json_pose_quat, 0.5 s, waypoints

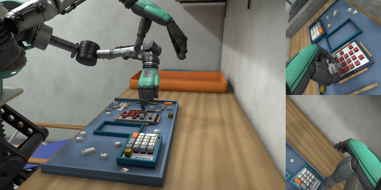R 565 -189 280, 0 0 -100, 100 0 0, 96, tips 15 -12 123, 21 106 124, 4 106 125, -13 107 122, -28 104 102. L 543 52 66, 2 8 -100, 23 97 8, 15, tips 15 -26 124, 15 -68 125, 6 -43 73, -10 -40 64, -22 -39 58. Base. Camera 498 -824 347, 4 96 -27, 100 -5 -1
{"right": {"position": [0.565, -0.189, 0.280], "rotation": [0.000, -0.707, -0.707, 0.000], "gripper": 0.096, "thumb": [0.015, -0.012, 0.123], "index": [0.021, 0.106, 0.124], "middle": [0.004, 0.106, 0.125], "ring": [-0.013, 0.107, 0.122], "little": [-0.028, 0.104, 0.102]}, "left": {"position": [0.543, 0.052, 0.066], "rotation": [0.006, 0.116, 0.992, 0.040], "gripper": 0.015, "thumb": [0.015, -0.026, 0.124], "index": [0.015, -0.068, 0.125], "middle": [0.006, -0.043, 0.073], "ring": [-0.010, -0.040, 0.064], "little": [-0.022, -0.039, 0.058]}, "base": [0.000, 0.000, 0.000]}

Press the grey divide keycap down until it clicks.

{"right": {"position": [0.565, -0.189, 0.279]}, "left": {"position": [0.548, 0.064, 0.051], "rotation": [0.007, 0.115, 0.991, 0.062], "thumb": [0.015, -0.025, 0.124], "middle": [0.006, -0.043, 0.074], "ring": [-0.010, -0.040, 0.066], "little": [-0.021, -0.039, 0.059]}}
